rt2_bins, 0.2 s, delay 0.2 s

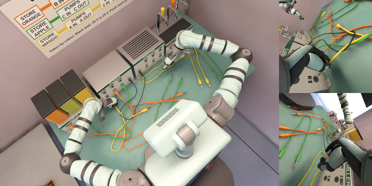R 445 -304 147, 12 1 -99, 1 100 1, 13, tips 15 22 91, 14 57 92, 5 37 62. L 511 79 49, 12 -1 -99, 6 100 0, 5, tips 14 -30 104, 19 -45 105, 3 -49 105. Base. Camera 54 115 1104, 36 -17 -92, -64 -76 -10

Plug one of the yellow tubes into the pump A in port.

0 128 128 128 128 128 128 214 128 128 128 128 128 128 128 128 128 133 127 129 126 127 134 255 128 128 128 128 128 128 128 128 128 128 128 128
